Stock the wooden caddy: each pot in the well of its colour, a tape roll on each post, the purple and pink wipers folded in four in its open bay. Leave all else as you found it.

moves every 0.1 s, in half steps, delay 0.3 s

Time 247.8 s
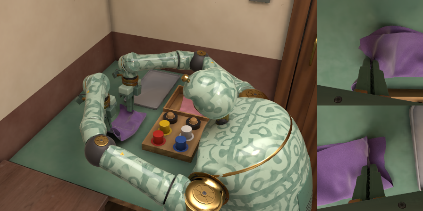C536 R470733558495599490545511589003e543684575 L450720513506599511545487588003e460675437

hold
hold
R500498500500500500522
hold
hold
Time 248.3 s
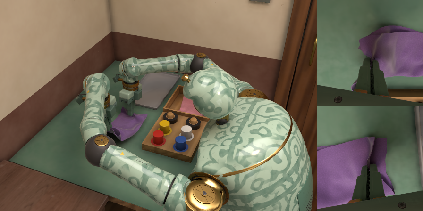C536 R470736558495599490545511589003e543685575 L450720513506599511545487588003e460675437

R502498498
hold
hold
R502494502500500500509
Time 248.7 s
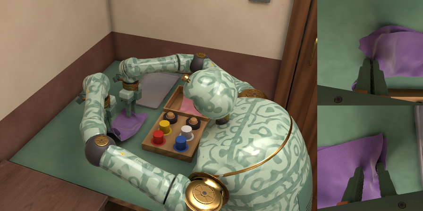C536 R470736558495599490545511589025e543685575 L450720513506599511545487588003e460675437

R508480512
R514462519502500498500
R513448515
R507446508502500498500
